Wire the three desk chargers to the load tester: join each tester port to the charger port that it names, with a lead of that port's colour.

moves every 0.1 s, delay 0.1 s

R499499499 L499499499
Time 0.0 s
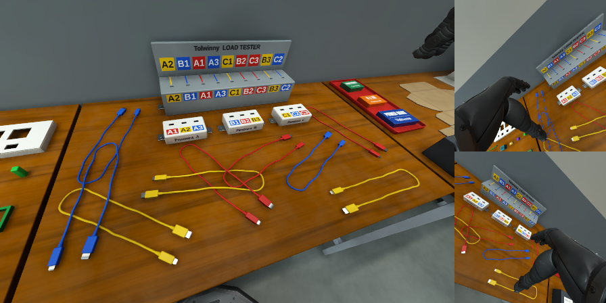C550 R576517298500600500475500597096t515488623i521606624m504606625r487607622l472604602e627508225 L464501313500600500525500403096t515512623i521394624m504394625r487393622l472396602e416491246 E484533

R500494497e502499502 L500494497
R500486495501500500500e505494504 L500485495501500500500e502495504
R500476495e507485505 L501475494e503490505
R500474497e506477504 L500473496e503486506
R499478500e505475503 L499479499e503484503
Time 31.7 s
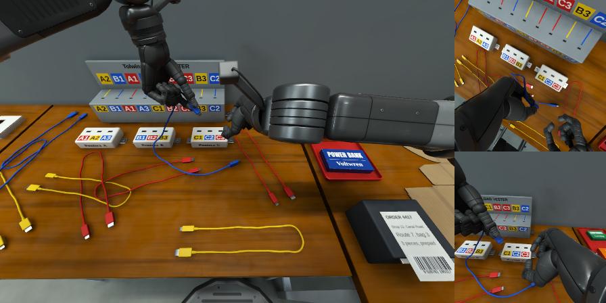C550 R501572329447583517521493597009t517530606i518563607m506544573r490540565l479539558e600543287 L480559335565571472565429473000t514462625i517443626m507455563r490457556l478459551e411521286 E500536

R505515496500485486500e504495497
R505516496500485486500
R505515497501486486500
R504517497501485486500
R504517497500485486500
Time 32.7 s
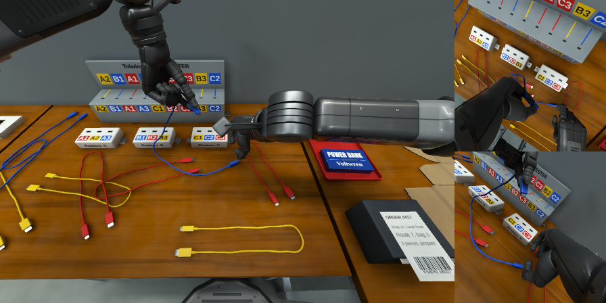C550 R507590326486599501470495595011t517528607i518565608m507544574r490540566l478539559e600541287 L480559335565571471566429473000t514462625i517443626m507455563r490457556l478459551e411521286 E500536

R503516497500490491500
R502510498501493494500
R501505498500496496500
hold
hold
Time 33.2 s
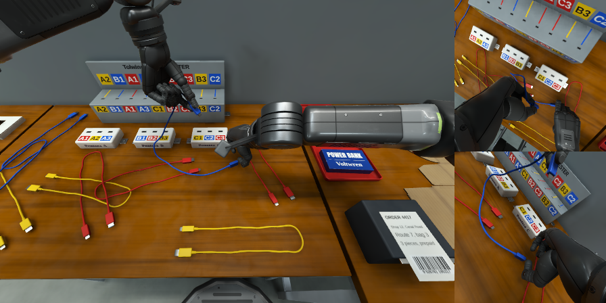C550 R509598325500600500455500590011t517528607i518565608m506544574r490540566l478539559e598542288 L480559335565571471566429473000t514462625i517443626m507455563r490457556l478459551e411522286 E500536

hold
R500508499501499500500
R501516499501498501500
R501521499501498501500
R501517499
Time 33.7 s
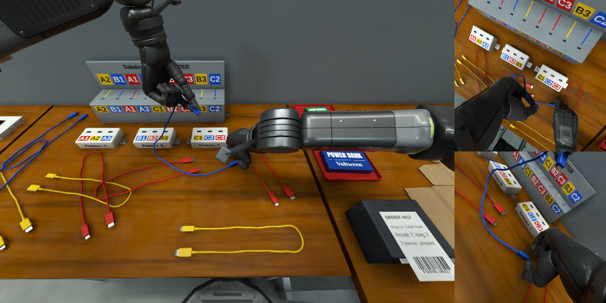C550 R509602325500600500454500589011t517528607i518565608m507544574r490540566l478539559e599543288 L480559335565571471566429473000t514462625i517443626m507455563r490457556l478459551e411522286 E500536

R500514498500499500500
R500511498
R500507499
hold
hold
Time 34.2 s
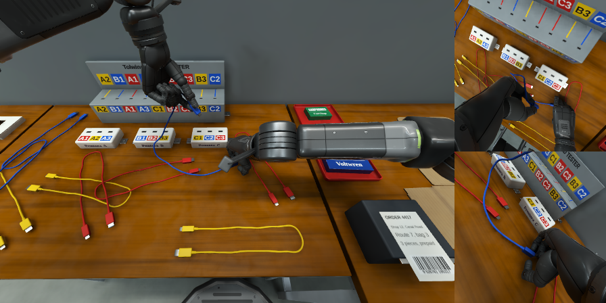C550 R509608325500600500453500588011t517528607i518565608m507544574r490540566l478539559e599548288 L480559335565571472566429473000t514462625i517443626m507455563r490457556l478459551e411522286 E500536

Rt500503500i500497500 L500499499
Rt500505500i500495500
hold
Ri500495500
Rt500502500i500495500
Rt500502500
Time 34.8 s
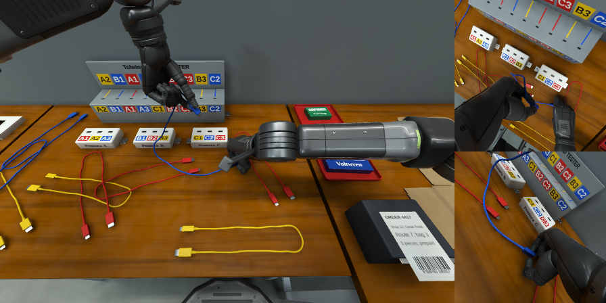C550 R509608325499600500453500588004t517533607i518559607m507544574r490540566l478539559e599548288 L480559335565571471566429473000t514462625i517443626m507455563r490457556l478459551e411522287 E500536

Rt500502500i500496501
Rt500503500i500496501
Rt500499500i500499500
Rt501503498i501497498m500500499r500500499l501500499
Rt501507496i501494496m500500497r500500497l501500497
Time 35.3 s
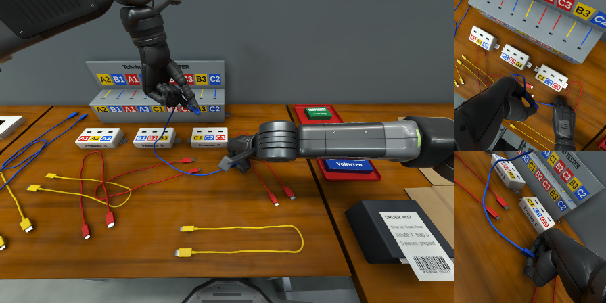C550 R509608325499600500453499588001t517534607i519556608m507544574r490540566l478539559e599548288 L480559335565571471566429473000t514462625i517443626m507455563r490457556l478459551e411522286 E500536

Rt502510495i502492495
R500499499m500500497r500500497
R500496499i502491495m500500497r500500497l501500498
R500491499t501509495m500500497l501501498e499492500
R500484499m500500497r500500497l501501498
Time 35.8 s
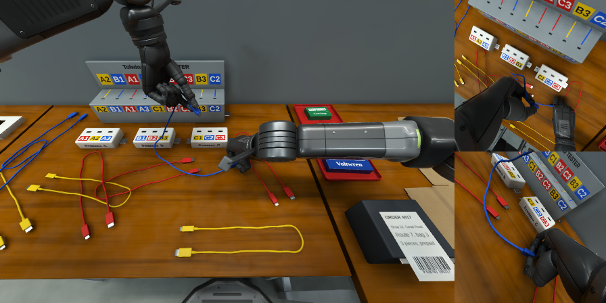C550 R509607325500600500453500588000t518536606i520555607m507544570r490540562l479539556e599548288 L480559335565571471566429473000t514462625i517443626m507455563r490457556l478459551e411522286 E500536

R500477499i500491495m500500497r500500497l500500498 L500498499
R501467499501501501500 L500496499502503502500
R502460500500503503500m500500497r500501497l500500498 L500493499505506504500
R503458501500507507500 L501489498507509507500
R505461502499512511500t501510495m500500497e511488491 L501487498509511508500
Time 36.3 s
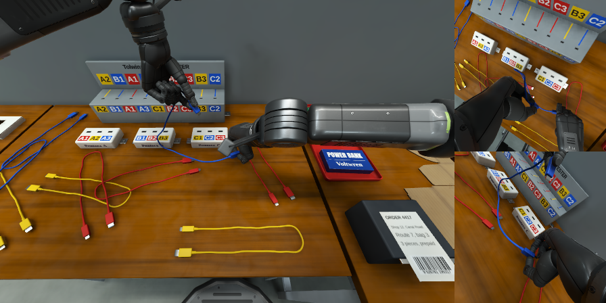C550 R510594325497600500455498589000t518535606i519555607m507544566r490540558l479540553e600541287 L480558335561574471566433467000t514462625i517443626m507455563r490457556l478459551e412521286 E500536

R507465502500514513500m500501498r500501499l500501499e512491490 L501487498509513509500
R507467502500515514500e513495490 L501487499510513509500
R507469502500515514500e513497490 L501487499510513509500
R506469503499515514500r499501499l500501499e511496491 L501486499510513509500
R506469503499515514500 L501487498510513509500
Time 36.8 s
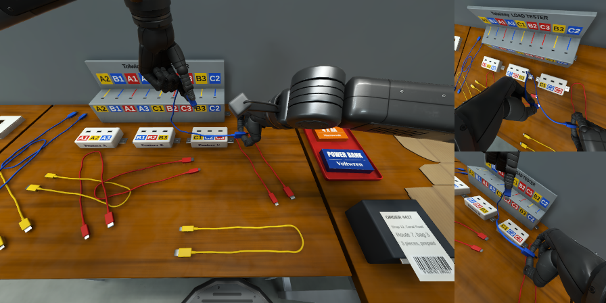C550 R512578326476597503478491597000t518535606i519555607m507545563r490541557l478541551e606537282 L480552335543586473566449444000t514462625i517443626m507455563r490457556l478459551e415515285 E500536

R506470502499515514500 L500487498510513509500
R506470501500515514500 L500487498510513509500
R506470501500515514500 L501487497510513509500
R506470502500515514500 L501486497510513509500
R506470502499515514500 L501487497510513509500
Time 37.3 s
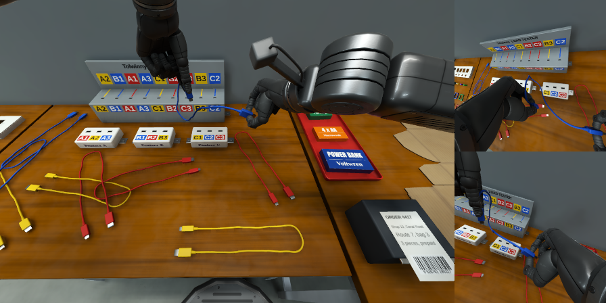C550 R514563328456589511505490599000t518535606i519555607m507545563r490542556l478542551e610535278 L480547334524595480557469424000t514462625i517443626m507455563r490457556l478459551e416510283 E500536

R505470502499515514500e504493495 L500487498510513509500e501489493
R505470501500515514500e503492495 L500487498510513509500
R505471501500515514500e501492496 L500487497510512509500
R505473501500514513500e500495498 L500489497509511508500
R504476501500512511500e499494499 L500491498508510507500
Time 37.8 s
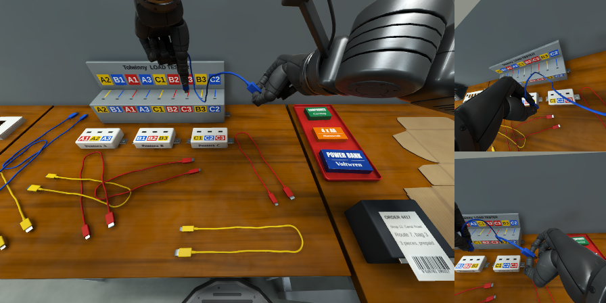C550 R516550330440577524532495595000t518535606i519555607m507545563r490542556l478542551e612533276 L479542335507600493543491410000t514462625i517443626m507455563r490457556l478459551e417505280 E500536

R502481501500510509500 L499493498506508505500
R501488500 L499495498504505503500
R500493499500502502500
hold
L500499499
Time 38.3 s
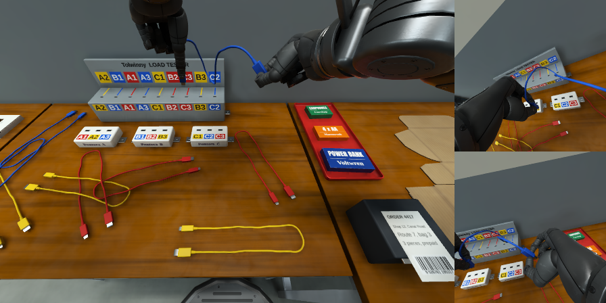C550 R517542330436570531542499591000t518535606i519555607m507545563r490542556l478542551e611529275 L479538334500600500534500406000t514462625i517443626m507455563r490457556l478459551e416503277 E500536

hold
hold
hold
L499499499
hold
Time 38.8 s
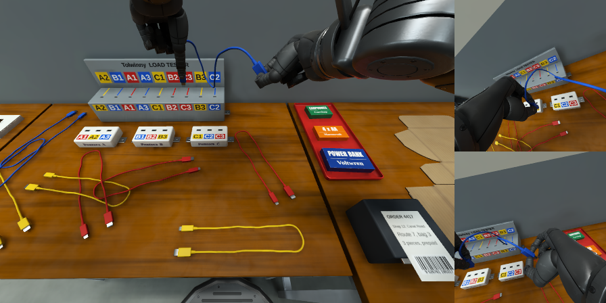C550 R517542330436571530542499591000t518535606i519555607m507545563r490542556l478542551e611530275 L479538334500600500534500406000t514462625i517443626m507455563r490457556l478459551e416503277 E500536

hold
R503502500500498500500 L502503510500501500500
R507505500500496500500 L505508522501503499500
R512508501500494500500 L508514537501504498500e511511514
R515510501500492500500 L510516545502505497500
R517512501500491500500 L511517550503506497500
